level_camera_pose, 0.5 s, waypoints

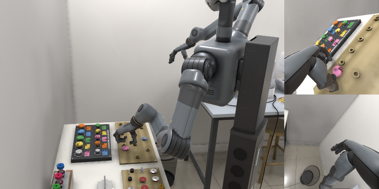R 243 511 1815, 0 100 0, -84 0 54, 96, tips 17 -13 122, 29 106 123, 6 107 125, -18 107 121. L -71 783 1277, 0 100 0, 98 0 -18, 26, tips 17 -18 108, 27 -76 109, 6 -44 75, -13 -41 67. Base. Camera 818, 1 37 93, 100 -2 0
R561628704500600500416500554096t500500500i500500500m500500500r500500500 L482696569500600500598500482026t500500500i500500500m500500500r500500500 B500500500

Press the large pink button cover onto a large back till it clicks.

L482703569500600500598500482021t501496499i500503499
